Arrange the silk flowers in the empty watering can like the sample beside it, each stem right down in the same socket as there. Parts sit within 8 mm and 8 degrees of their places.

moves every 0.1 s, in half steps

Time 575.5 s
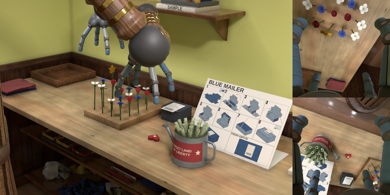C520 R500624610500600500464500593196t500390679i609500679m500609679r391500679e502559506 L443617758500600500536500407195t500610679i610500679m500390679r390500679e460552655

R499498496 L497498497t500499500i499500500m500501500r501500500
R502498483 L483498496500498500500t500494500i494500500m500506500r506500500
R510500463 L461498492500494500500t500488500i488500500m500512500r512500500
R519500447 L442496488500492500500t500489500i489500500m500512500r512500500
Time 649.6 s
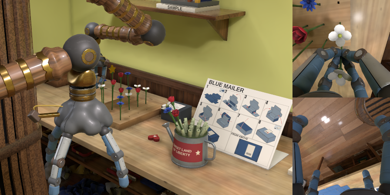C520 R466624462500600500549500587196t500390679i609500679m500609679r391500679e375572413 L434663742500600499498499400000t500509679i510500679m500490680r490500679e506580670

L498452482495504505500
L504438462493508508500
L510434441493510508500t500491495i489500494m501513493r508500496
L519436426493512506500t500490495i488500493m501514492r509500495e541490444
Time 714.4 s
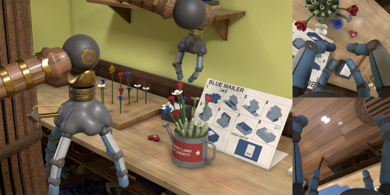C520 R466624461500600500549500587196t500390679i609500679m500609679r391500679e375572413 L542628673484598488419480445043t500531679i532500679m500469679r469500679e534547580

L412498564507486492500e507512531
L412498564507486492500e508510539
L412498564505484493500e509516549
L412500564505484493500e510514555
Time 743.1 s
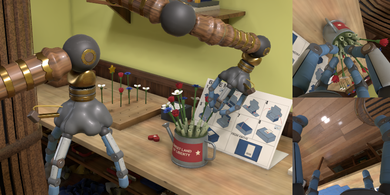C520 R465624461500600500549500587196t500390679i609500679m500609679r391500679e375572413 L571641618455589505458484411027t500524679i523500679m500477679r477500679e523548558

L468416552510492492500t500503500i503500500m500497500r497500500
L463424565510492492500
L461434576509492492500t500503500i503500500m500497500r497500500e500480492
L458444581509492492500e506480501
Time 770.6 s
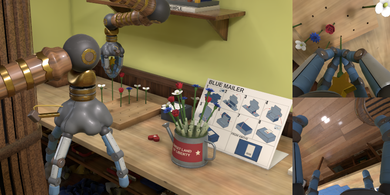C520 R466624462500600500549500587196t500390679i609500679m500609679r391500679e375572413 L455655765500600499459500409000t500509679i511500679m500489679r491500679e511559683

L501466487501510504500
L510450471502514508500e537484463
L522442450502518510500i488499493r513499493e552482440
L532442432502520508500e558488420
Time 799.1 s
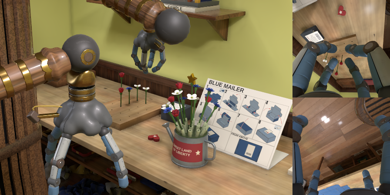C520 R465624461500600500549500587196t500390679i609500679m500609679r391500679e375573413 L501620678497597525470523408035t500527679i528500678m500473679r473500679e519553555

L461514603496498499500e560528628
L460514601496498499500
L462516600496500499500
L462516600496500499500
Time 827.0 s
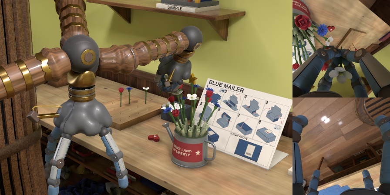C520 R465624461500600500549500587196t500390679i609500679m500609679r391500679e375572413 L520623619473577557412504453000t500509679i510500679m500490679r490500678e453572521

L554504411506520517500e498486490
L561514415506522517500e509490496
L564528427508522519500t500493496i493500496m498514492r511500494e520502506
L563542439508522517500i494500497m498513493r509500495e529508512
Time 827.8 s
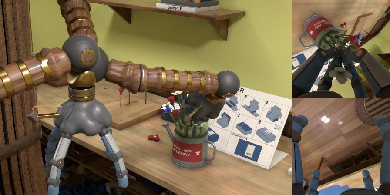C520 R465624461500600500549500587196t500390679i609500679m500609679r391500679e375573413 L545641592475562574403483482000t500509679i510500679m500491679r490500678e461577526

L515576523500514508500e518532529
L504556528499510506500i492499496e509526523
L499534525498506502500e505518515
L499514513e504506507
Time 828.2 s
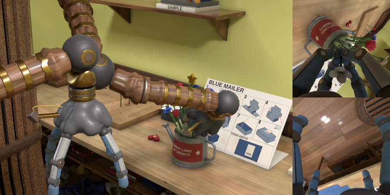C520 R465624461500600500549500587196t500390679i609500679m500609679r391500679e375573413 L548654597477560576403477489000t500510679i511500679m500491679r490500678e464583531

hold
hold
hold
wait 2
L501498506
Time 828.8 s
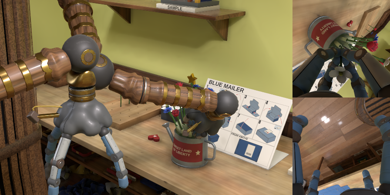C520 R465624461500600500549500587196t500390679i609500679m500609679r391500679e375572413 L548654597478561576403478489000t500510679i510500679m500491679r490500678e463583531

hold
hold
L499502504
L497506507
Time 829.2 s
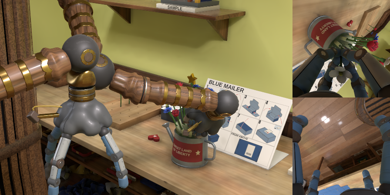C520 R465624461500600500549500587196t500390679i609500679m500609679r391500679e375572413 L548654597478561576403478489000t500510679i510500679m500491679r490500678e464583531

L498510511500502498500
L500512510
L500510510
L500508508
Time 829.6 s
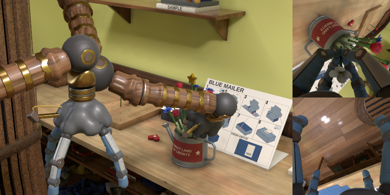C520 R465624461500600500549500587196t500390679i609500679m500609679r391500679e375572413 L548657599479561576403479490000t500510679i510500679m500491679r490500678e463585532

L498504509
L496500509
L492496512
L491496514
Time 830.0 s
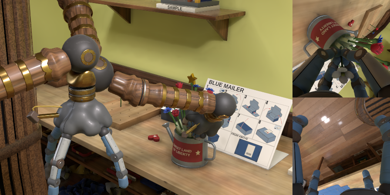C520 R465624461500600500549500587196t500390679i609500679m500609679r391500679e375572413 L547657600479561576403479490000t500510679i510500679m500491679r490500679e463585533

L491496516t500493496i494500497m498511493r509499494
L491498516502500500500
L492500518504502499500r510499494
L492502518
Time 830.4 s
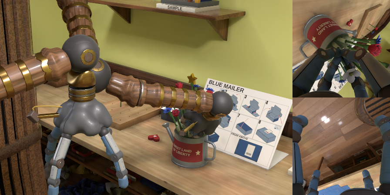C520 R465624461500600500549500587196t500390679i609500679m500609679r391500679e375572413 L546657603480560577403479491000t500510679i510500679m500490679r489500679e460587533

L492506518502502500500
L494512520504502499500e501508506
L498516519504502499500t500491495m498513492r513499492
L499510513i492500496m498514492r514499492
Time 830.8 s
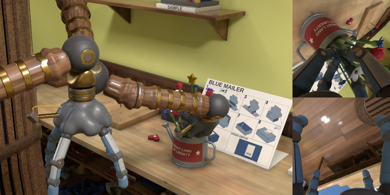C520 R465624461500600500549500587196t500390679i609500679m500609679r391500679e375573413 L545659606481559578402480492000t500511680i511500679m500491678r489500679e459589534

L498504509502500500500t500490494i492499495r515499491
hold
Li493499496r515500491
Lt500492496i495499498m499510495r511500494
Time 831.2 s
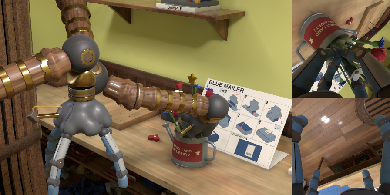C520 R465624461500600500549500587196t500390679i609500679m500609679r391500679e375573413 L545659606482559579402480492000t500510679i510501678m500491678r489500679e459589534

Lt500497499i498500499m500504498r504500498
Lt500501500i501500500m500499500r499500500
Lt500501500r499500500
Lt500502499i502500500m500498500r499500499
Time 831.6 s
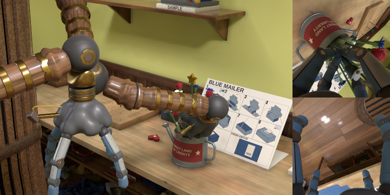C520 R465624461500600500549500587196t500390679i609500679m500609679r391500679e375573413 L545659606482559579402480492003t500512680i511501679m500490679r487500679e459589534

Lt500502499i503500500m500497500r498500499
L499500504t500506499i506499500m500494500r494500499
Lt500508500i511499500m500489500r490500500
Li508499500m500492500r494500500
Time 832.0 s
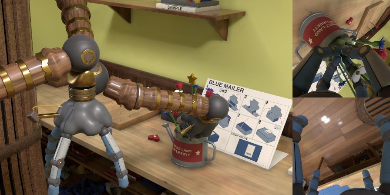C520 R465624461500600500549500587196t500390679i609500679m500609679r391500679e375573413 L545659607481558579402480492015t500518679i517501678m500484678r482500678e459589535

Lt500503500i504499501
hold
hold
hold
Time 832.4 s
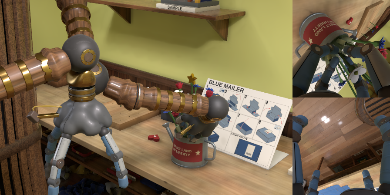C520 R465624461500600500549500587196t500390679i609500679m500609679r391500679e375573413 L545659607481558579402480492022t500521679i521500679m500479678r479500678e459589535

L509504486
L522508471
L529508463
L531508463
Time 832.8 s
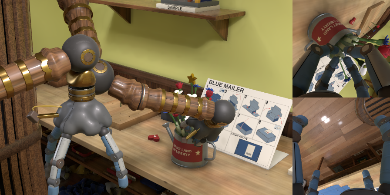C520 R465624461500600500549500587196t500390679i609500679m500609679r391500679e375573413 L550661600481558579402480492022t500521679i521500679m500479678r479500678e463588535

L533506462
L534502466498496498500t500501500i501500500m500498501r498500501e550478504
L545484490495488495500e571466507
L560464520494480491500t500503500i503500500m500497501r497500501e590460517
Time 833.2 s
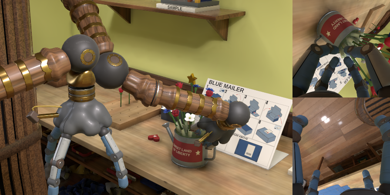C520 R465624461500600500549500587196t500390679i609500679m500609679r391500679e375572413 L559659595478560577403482486025t500522679i522500679m500478679r478500679e474584536

L567452547494478489500m500498500e595460524
L567446563494478489500m500498500e590460528
L562440570494482489500t500502500i503500500m500497500r497500500e582462529
L557440576494484489500e575462533
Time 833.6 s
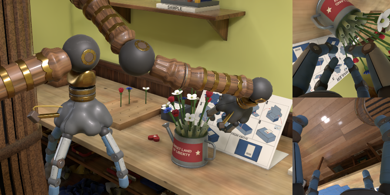C520 R466624461500600500549500587196t500390679i609500679m500609679r391500679e375573413 L574648608471565570405488471030t500525679i525500679m500475679r475500679e493575542

L552442579495484487500t500503500i503500500m500497500r497500500e569464534
L548442582495484487500e565466537
L541444587495484485500t500503500i503500500m500497500r497500500e559468536
L530448594496484482500e550472534
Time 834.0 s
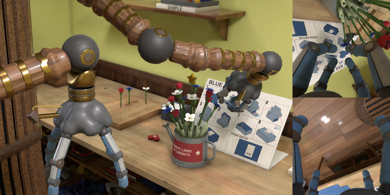C520 R465624461500600500549500587196t500390679i609500679m500609679r391500679e375573413 L584635626469571563409497459036t500528679i528500679m500472679r472500679e506567549

L513454599496484482500t500503500i504500500m500497500r496500500e537478529
L497460601496486480500t500502500i502500500r498500500e529484522
L481468600498486480500t500503500i503500500m500497500r497500500e517492515
L466476599498486480500e511498512
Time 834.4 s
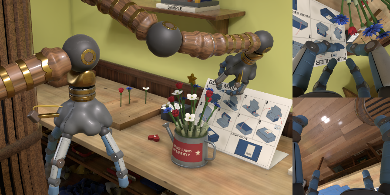C520 R465624461500600500549500587196t500390679i609500679m500609679r391500679e375573413 L582628647472577557415508448042t500531679i531500679m500469679r469500679e513563553

L456486600497488478500t500503500i503500500m500497500r497500500e504504509
L447494597497490478500e502506508
L440500593498490480500e502510510
L436506592496490482500e505510515
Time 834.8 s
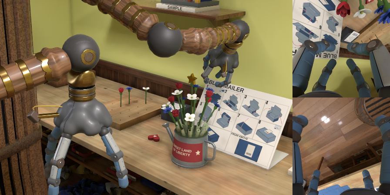C520 R465624461500600500549500587196t500390679i609500679m500609679r391500679e375573413 L571627668481583553422519441047t500533679i533500679m500467679r467500679e514564555

L434512590496490482500e506512519
L433516588496490482500e509512525
L433518586496492482500e512512528
L433520586496492482500e516512535
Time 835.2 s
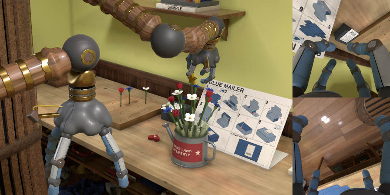C520 R466624461500600500549500587196t500390679i609500679m500609679r391500679e375572413 L557631687488587549429527435047t500533679i533500679m500467679r467500679e516566560

L432524584497492484500e517514539
L432526584495492485500e521514549
L432528584495494485500e521516559
L433530586495494485500e520520565
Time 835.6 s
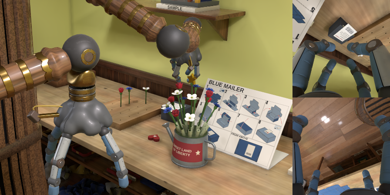C520 R466624461500600500549500587196t500390679i609500679m500609679r391500679e375572413 L543637706496589545437532430047t500533679i533500679m500467679r467500679e521568572

L434532584495494485500e520522573
L436532583493494487500e517522580
L436534583493492487500e515520589
L437536585491492488500e512520596
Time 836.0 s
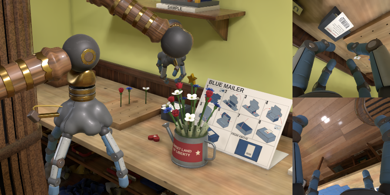C520 R466624461500600500549500587196t500390679i609500679m500609679r391500679e375572413 L529645724503592539444534424047t500533679i533500679m500467679r467500679e525573590

L439536585491494488500e510518602
L441534586492494490500e507514607
L441534586490494490500e502510612
L441534586488494492500e495506620
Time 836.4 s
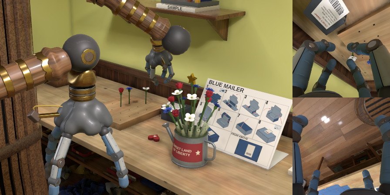C520 R466624462500600500549500587196t500390679i609500679m500609679r391500679e375573413 L517653743508594532451532419047t500533679i533500679m500467679r467500679e527576615

L443534588484492493500e489500627
L448532589483492496500
L451528586481492498500e461514625
L455526577478492501500e453512623
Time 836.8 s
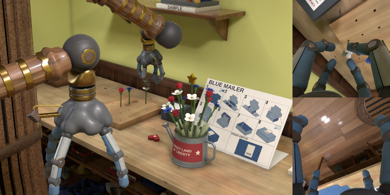C520 R466624462500600500549500587196t500390679i609500679m500609679r391500679e375573413 L506661762508598518456520412047t500533679i533500679m500467679r467500679e522577645

L464524563477494505500e457492616
L476518548477494507500
L486512528479494507500
L492508512483496506500
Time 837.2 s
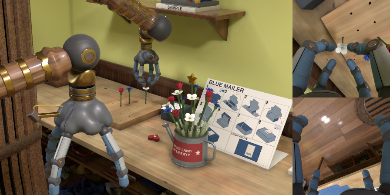C520 R466624462500600500549500587196t500390679i609500679m500609679r391500679e375572413 L501666770502600500460501408047t500533679i533500679m500467679r467500679e513574668

L497502505491498504500
hold
hold
L497498497500500500500
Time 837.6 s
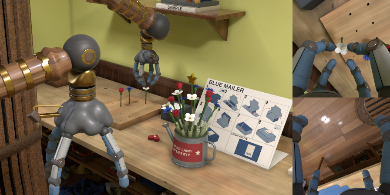C520 R466624461500600500549500587196t500390679i609500679m500609679r391500679e375572413 L501666771501600498460498408047t500533679i533500679m500467679r467500679e511573671

hold
L497510497
L497528495t500499500i499500500m500501500r501500500
L498544492
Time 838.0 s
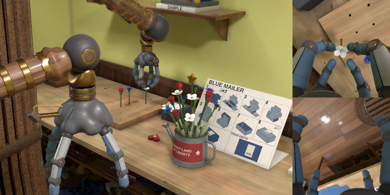C520 R466624462500600500549500587196t500390679i609500679m500609679r391500679e375572413 L501670770500600497460498408046t500533679i533500679m500467679r467500679e510575671

L499554494t500499500i498500500m500502500r502500500
L497562495t500495500i495500500m500505500r505500500e482520504
L497564495t500498499i497500499m500503499r503500499e480518504
L499554494t500495498i493500497m500508497r508500497e482518504
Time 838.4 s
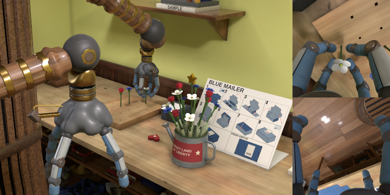C520 R466624462500600500549500587196t500390679i609500679m500609679r391500679e375573413 L501684769500600497460497408039t500530678i529500679m500471679r471500679e506579672

L499544494t500497500i497500500m500504500r504500500
L498526498t500492501i492500501m500508501r508500501
Lt500490501i491500501m500509501r510500501
L498498498t500494500i495500500m500504500r501500500
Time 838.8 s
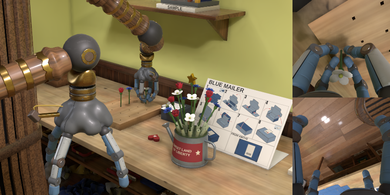C520 R466624462500600500549500587196t500390679i609500679m500609679r391500679e375573413 L501689768500600497460498408021t500520679i521500679m500480679r480500679e503582673

Lt500496498i494500497m500507497r507500497
Lt500497500i497500500m500503500r504500500
Lt500496501i496500501m500504501
Lt500497501m500503501r503500501
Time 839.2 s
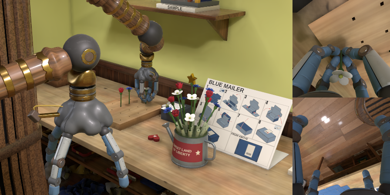C520 R466624462500600500549500587196t500390679i609500679m500609679r391500679e375573413 L501689768500600498460498408013t500516679i517500679m500484679r484500679e503582673

Lt500495500i495500500m500505500r505500500
Lt500495500i494500500m500506500r506500500
Lt500495500i494500500m500506500r506500500
Lt500494499i494500499m500506499r507500499
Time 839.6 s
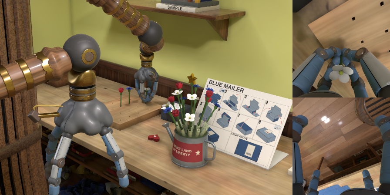C520 R466624462500600500549500587196t500390679i609500679m500609679r391500679e375573413 L501689768500600498460498408004t500512680i512500680m500488680r488500680e503582673

Lt500496499i496500498m500503498r503500498
Lt500496497i494500496m500507495r507500495
Lt500494496i490500494m500511493r510500493
L498492500i491500495
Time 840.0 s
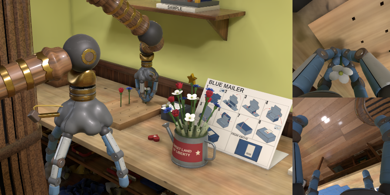C520 R466624462500600500549500587196t500390679i609500679m500609679r391500679e375573413 L501689768500600498460498408001t500510679i511500679m500489679r490500679e503582673

L498482500m500509495r509499495
L498470500
L496460499
L498456498
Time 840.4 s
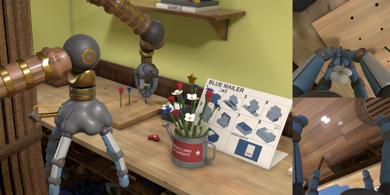C520 R466624462500600500549500587196t500390679i609500679m500609679r391500679e375573413 L501682768501600498460498408001t500510679i510500679m500489679r490500679e506580671

L498456500
L498468500
L496486501e506490501
hold
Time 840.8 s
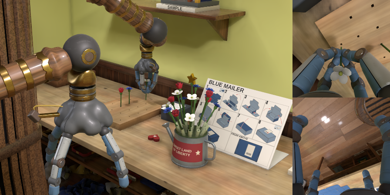C520 R466624462500600500549500587196t500390679i609500679m500609679r391500679e375573413 L501677768500600498460498408001t500510679i510500679m500489679r490500679e508578671

hold
hold
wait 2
L497496495
hold
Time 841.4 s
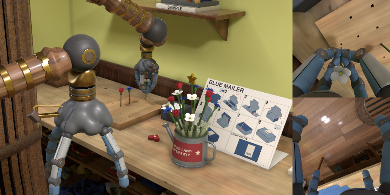C520 R466624462500600500549500587196t500390679i609500679m500609679r391500679e375573413 L501677768500600498460498408001t500510679i510500679m500489679r490500679e508578670

hold
hold
L503484487506502499500
L512468469514504499500
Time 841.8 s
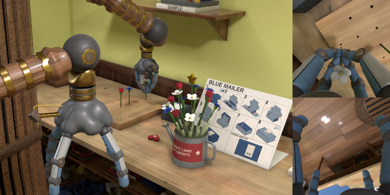C520 R466624462500600500549500587196t500390679i609500679m500609679r391500679e375573413 L502676767501600499460500408001t500510679i510500679m500489679r490500679e510578668

L523460444516504501500t500494496m499510495r509500495
L533460425515504501500e547510387
L539462416513504501500i490500494m499511494r510500494e542506382
L543464413511504504500t500493496i489500494m499512493r511500494e532504383
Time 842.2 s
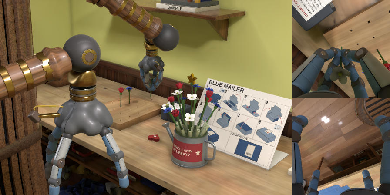C520 R466624461500600500549500587196t500390679i609500679m500609679r391500679e375573413 L509667753501599511457511410000t500510678i510500679m500490679r490500679e520581643

L545466413507502505500t500492496r512499494e524502384
L547466414505502505500i489500494m499512493e519496389
L547464414506502507500r512499493e514492395
L549462414506502507500e510488395
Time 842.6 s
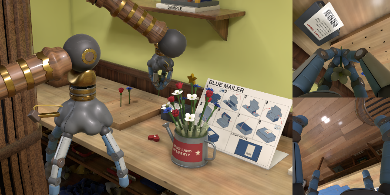C520 R466624462500600500549500587196t500390679i609500679m500609679r391500679e375572413 L519660734498598518455515412000t500509679i510500679m499490679r490500679e524580618

L549462414504502507500e508486402
L551462415504502507500e503484407
L552462417504502507500e499482412
L552462419502502508500e496478417
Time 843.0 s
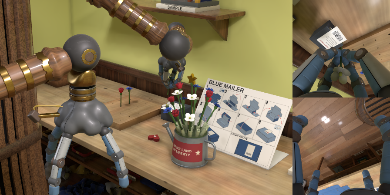C520 R466624461500600500549500587196t500390679i609500679m500609679r391500679e375573413 L531652715493597522452516414000t500509679i510500679m499490679r490500679e524577597

L552462419502502510500e496476423
L554460419502502510500
L554462419502502508500
L552462419502502508500
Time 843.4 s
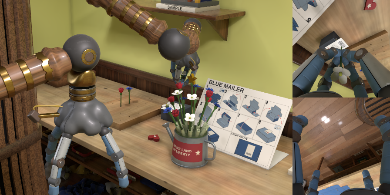C520 R466624461500600500549500587196t500390679i609500679m500609679r391500679e375573413 L542643697488596525450515415000t500509679i510500679m499490679r490500679e522573580

L552462419500502510500e492472442
L552462419500502510500e495468448
L552462419500502510500t500494496i491500494m499511494r510499494e492472453
L554464419500502510500t500493496i489500494r511499494e491476457
